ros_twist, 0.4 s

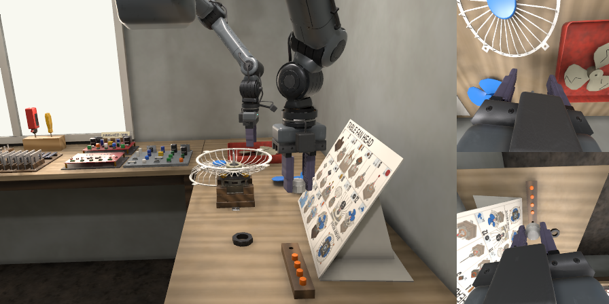R 249 -359 207, -1 0 -100, -100 2 1, 30. L 331 372 122, 0 0 -100, 39 92 1, 64. Base. Camera -9 -1040 473, 17 95 -26, 98 -18 -4

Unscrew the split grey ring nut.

right_twist: {linear: {x: 0.000, y: 0.000, z: 0.000}, angular: {x: 0.00, y: 0.00, z: 0.00}}
right_gripper: {position: 0.000}
left_twist: {linear: {x: -0.091, y: -0.203, z: 0.066}, angular: {x: 0.00, y: 0.01, z: -1.34}}
left_gripper: {position: 0.064}
cmd_vel: {linear: {x: 0.000, y: 0.000}, angular: {z: 0.000}}
